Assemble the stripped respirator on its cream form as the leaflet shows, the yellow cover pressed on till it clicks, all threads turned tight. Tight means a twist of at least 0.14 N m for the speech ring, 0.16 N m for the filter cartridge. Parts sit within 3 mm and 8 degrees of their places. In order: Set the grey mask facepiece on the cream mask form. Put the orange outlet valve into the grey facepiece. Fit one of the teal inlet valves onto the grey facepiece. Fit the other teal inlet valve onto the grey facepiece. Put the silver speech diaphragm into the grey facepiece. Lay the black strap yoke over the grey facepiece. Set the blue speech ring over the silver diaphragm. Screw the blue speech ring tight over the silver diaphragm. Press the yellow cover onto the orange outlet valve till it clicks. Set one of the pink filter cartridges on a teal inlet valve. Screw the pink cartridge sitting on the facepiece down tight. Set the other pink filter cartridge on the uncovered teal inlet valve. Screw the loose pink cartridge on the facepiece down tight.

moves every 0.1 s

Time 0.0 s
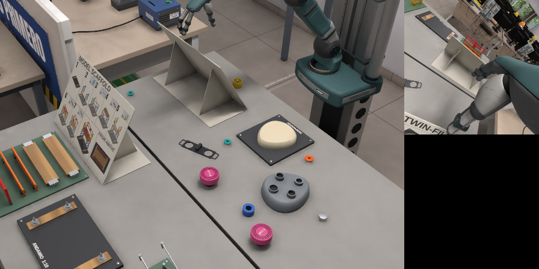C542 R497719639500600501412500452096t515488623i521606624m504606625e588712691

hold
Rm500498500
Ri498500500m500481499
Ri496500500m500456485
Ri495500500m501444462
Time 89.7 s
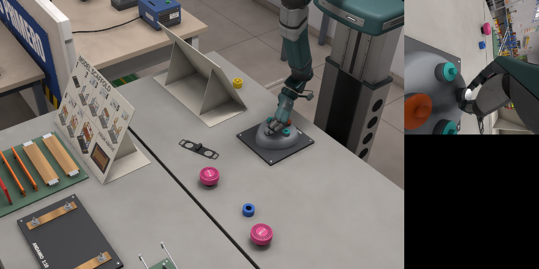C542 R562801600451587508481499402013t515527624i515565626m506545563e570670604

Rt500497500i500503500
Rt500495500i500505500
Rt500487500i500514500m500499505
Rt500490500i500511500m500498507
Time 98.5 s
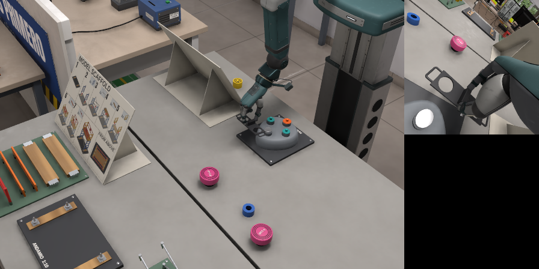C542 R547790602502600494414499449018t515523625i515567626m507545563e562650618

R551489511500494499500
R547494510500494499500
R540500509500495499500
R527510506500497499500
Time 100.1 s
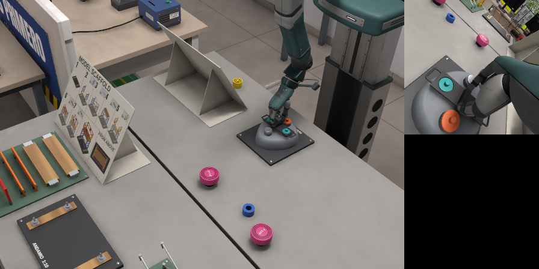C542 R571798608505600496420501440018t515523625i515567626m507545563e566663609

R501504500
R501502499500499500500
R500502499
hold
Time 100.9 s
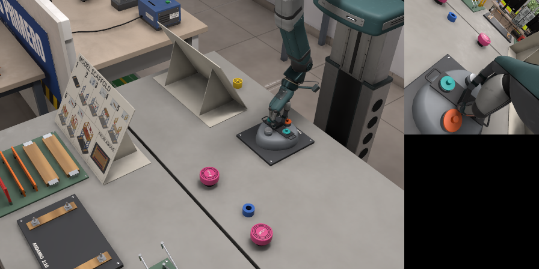C542 R571800607504600496421501439018t515523625i515567626m507545563e566664609

Rt501500500i500499500
Rt500498500i500502500
Rt500496500i500504500
Rt500494500i500508500m500499503
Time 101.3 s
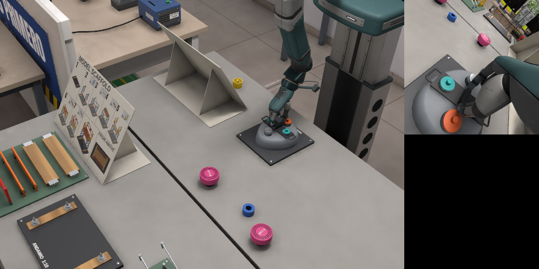C542 R571800607504600496421501439022t515521625i515570626m507545563e566664609

Rt500494500m500499506
Rt500494500m500500507
Ri500502500m500500506
Ri500502499m499500506
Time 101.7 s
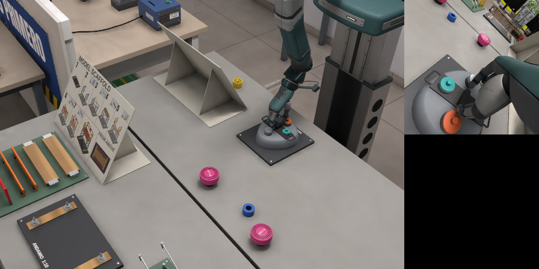C542 R571800607504600496421501439025t515519624i515574626m507544571e566664609

Rt500494500
hold
Rt500494500i500503500m500500501
R500495499t499494500
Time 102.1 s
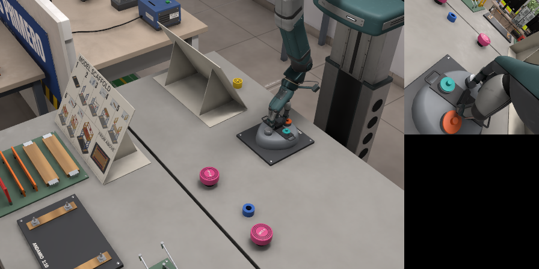C542 R571800607504600496421501439025t516518624i515574625m506544574e566664609

R499486497500499501500
R496483489500496502500t499500500
R491487476501492503500t500504500i500500501
R487495465502489505500t500505500i499499500
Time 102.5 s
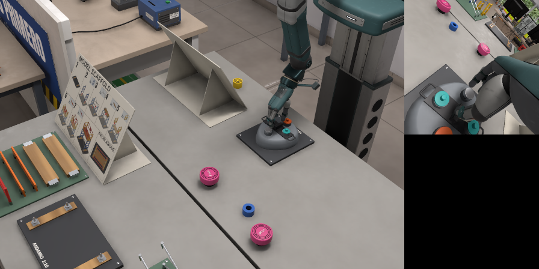C542 R569794602502600497425500434030t515515624i515576625m506544574e568657608

R485505458502487506500i500498500
R483509454502486507500
R484508453502486507500
R484505452503485507500
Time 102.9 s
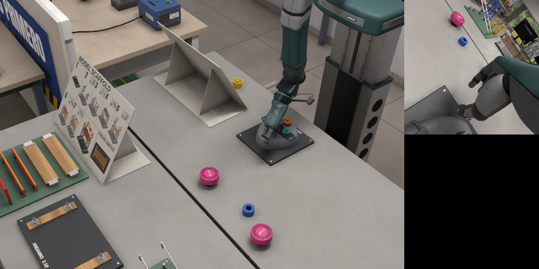C542 R560797580491600500443495418026t515518624i515575625m506544574e574657602

R485502452503485508500
R485502452503486508500
R485504452503486508500
R485505452503486509500
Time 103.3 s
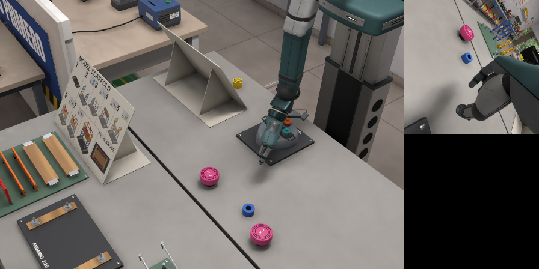C542 R553798559478598502463494407026t515518624i515575625m506544574e579660598

R486507453503486509500
R486508453503486509500
R486507453503487509500
R487504453503487510500
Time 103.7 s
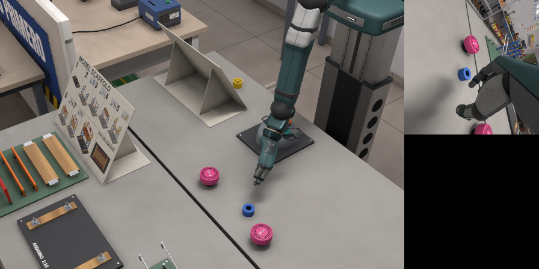C542 R546801541466594502482496402026t515518624i515575625m506544574e583669595

R488499454503487510500
R489498457502488510500
R491501463502489509500
R493507472502492507500
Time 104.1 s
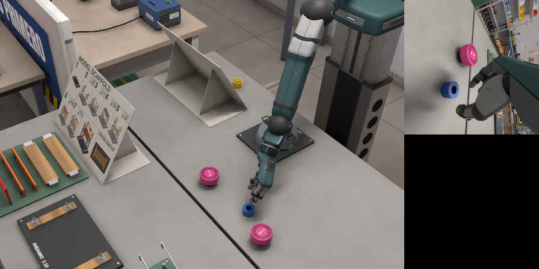C542 R540802520452588498503499400026t515518624i515575625m506544574e586680593

R496513483501495504500
R499513492500498502500
hold
hold
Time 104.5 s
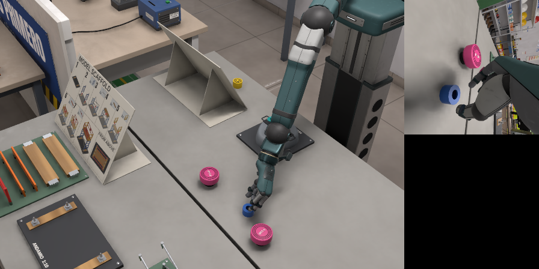C542 R539806517450587497506500400026t515518624i515575625m506544574e588689594

R501500500
hold
R500503500t500495500i500506500
R500508500
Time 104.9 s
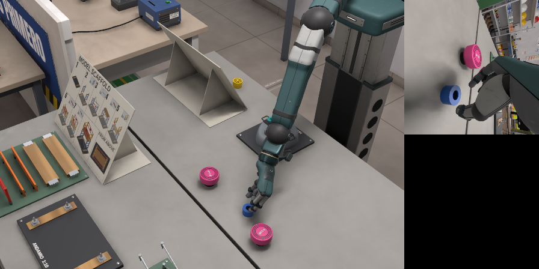C542 R539807517450587497506500400030t515516624i515578625m506544574e588689594

R500512500
R500513500
R500513501
R500511501
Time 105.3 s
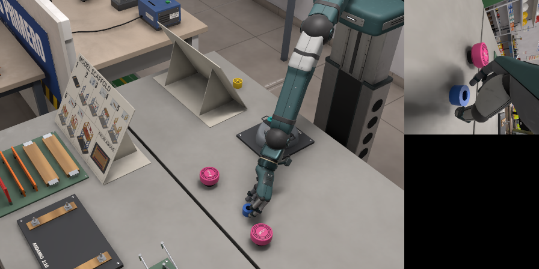C542 R539812517450587497506500400034t515513624i515581625m506544574e589697596

R500507500
hold
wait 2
Rt501506500i500495500
hold
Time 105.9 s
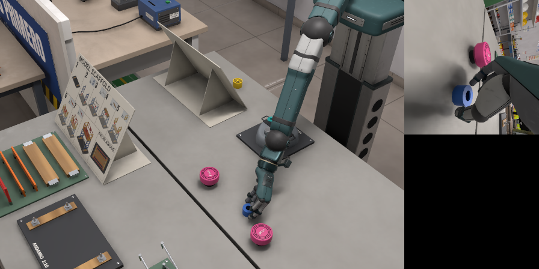C542 R539813517450587497506500400033t515514624i515580625m506544574e590699597

Rt500506500i500495500
Rt500504500i500496500
Rt500503500i500496500
Rt500503500i500496500
Rt500503500i500496500
Rt500502500i500497500
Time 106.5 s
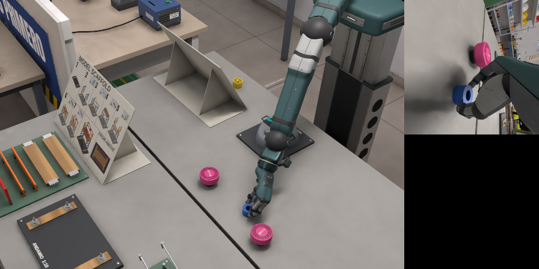C542 R539813517450587497506500400023t515521624i515573626m506544574e590699597

Rt500507499i500493499m500500498
R500501500t501512497i501488497m500500497
Rm500500497
Rt501514497i502487497m500500497
Rm500500497
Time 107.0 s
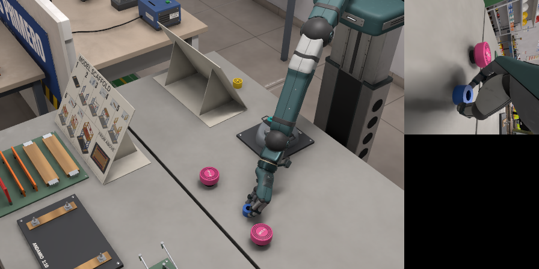C542 R539814517450587497506500400021t515522624i515571625m506544571e590700597

Rm500500497
Rm500500497
R500496501
R501488502m500500497
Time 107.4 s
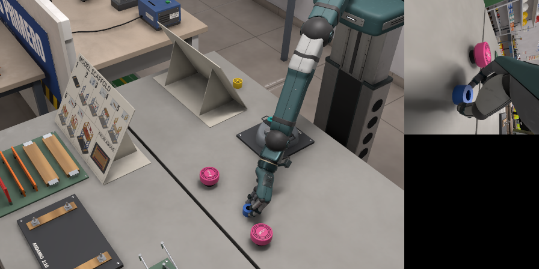C542 R539814517450587497506500400021t515522624i516571625m506544567e589699597

R501482507
R504482519500501500500m500500497
R507487532500503499500
R510496544500504499500
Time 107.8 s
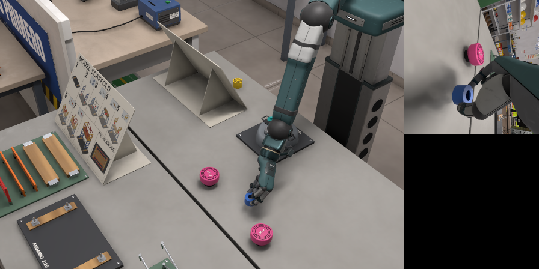C542 R542806525450587497504499400021t515522624i516571625m506544564e586683594

R511497550501504499500m500501499
R511491550501504499500
R511486550500504500500
R512485551500504500500
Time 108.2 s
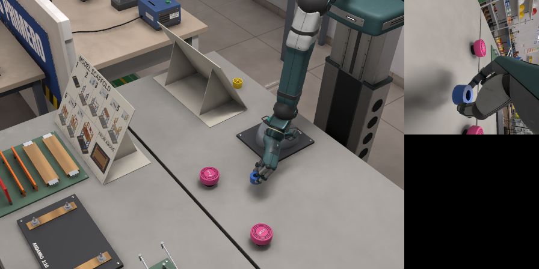C542 R547802547451587500498499400021t515522624i516571625m506545563e582670595

R512486551501504500500
R512489551501504500500
R512490552500504500500
R513490552500505500500
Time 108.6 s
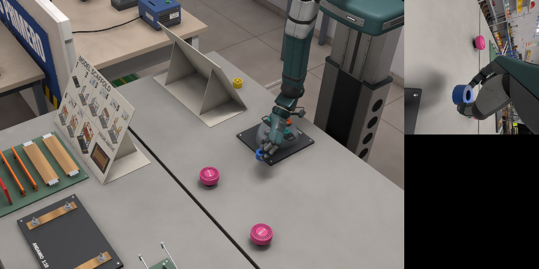C542 R554797569451587502493499400021t515522624i516571625m506545563e579661598

R512488551501505500500
R512485549501504501500
R511485545501504501500
R511488541501504501500
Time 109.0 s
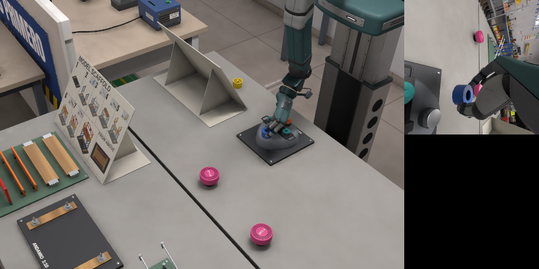C542 R560790590451587506486499401021t515522624i516571625m506545563e574656602

R508497532501504501500
R504508521
R501512512t503513498i501488498
hold
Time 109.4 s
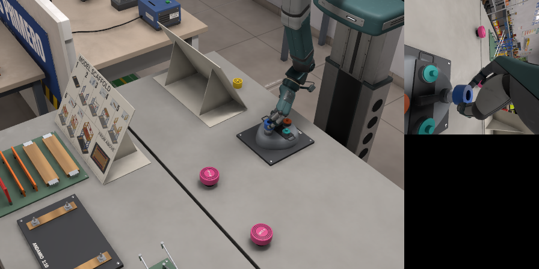C542 R562792600450586508483500402021t515522624i516572625m506545563e571660604

hold
hold
R500500500
Rt500513497i501487497
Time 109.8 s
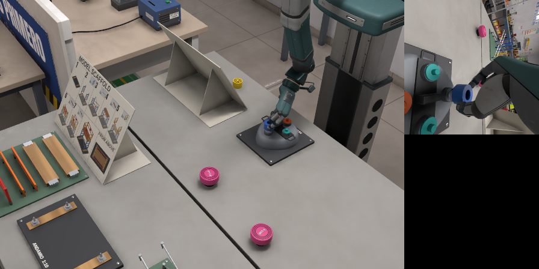C542 R562792600450586509483500402021t517522624i516572625m506545563e571661605

R500503501
R500507501502499500500
R500510501
R500511501
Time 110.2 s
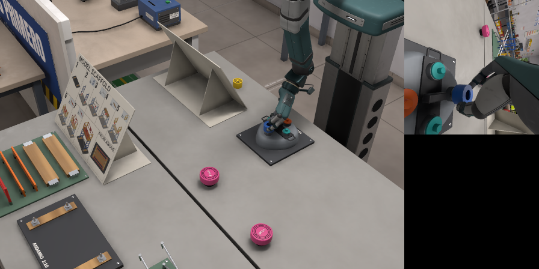C542 R562795600450586510483502401021t516522624i515572625m506545563e571663604

R500511500
R500509500
R500506500500502498500
R499503500498505495500
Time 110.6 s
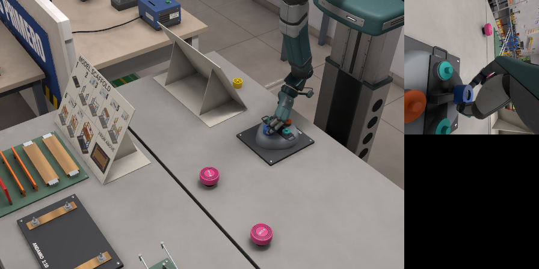C542 R562799600452587510482502402021t516522624i515572625m506545563e570667605

R498500500497508493500
R498500500497509492500
R499500500497508493500
R499500500498507494500
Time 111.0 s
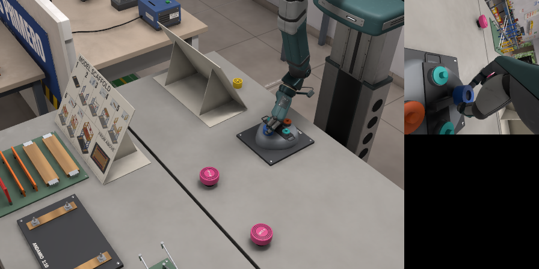C542 R562799600463592512469500405021t515522624i515571625m506545563e569664605

R499500500498507494500
R498500500498508494500
R498500500498508494500
R499500500498507494500
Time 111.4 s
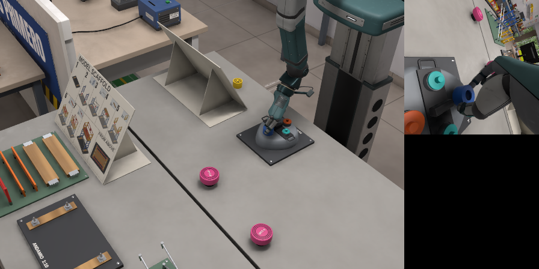C542 R562799600472595512460500408021t515522624i515571625m506545563e569662606

R499500500497507495500
R499500500497507495500
R498500500497509494500
R498500501496512493500
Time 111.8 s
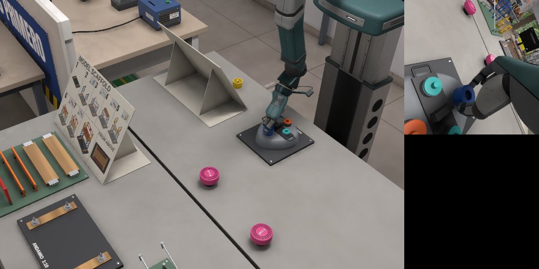C542 R562799600484598511447500415021t515522624i515571625m506545563e568661607

R498500501494514492500
R498500501494514492500
R498500501494514492500
R498500501493514493500
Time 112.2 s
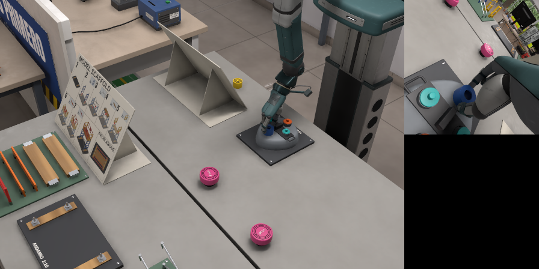C542 R562799600497600504430500429021t515522624i515571625m506545563e567660609

R499500501495511495500
hold
hold
R500500500500501500500t501510498i501491498
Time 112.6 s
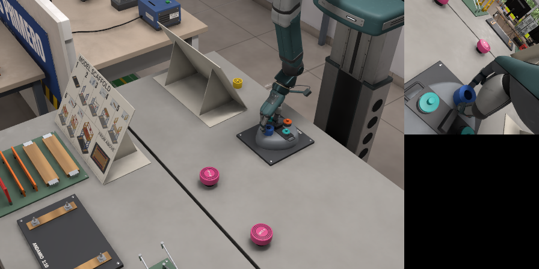C542 R562799601500600500425501434021t515522624i515571625m506545563e566660610

Rt500503500i500497500
R500500500500500500500t500499500i500501500
Rt500497500i500503500
Rt500495500i500505500
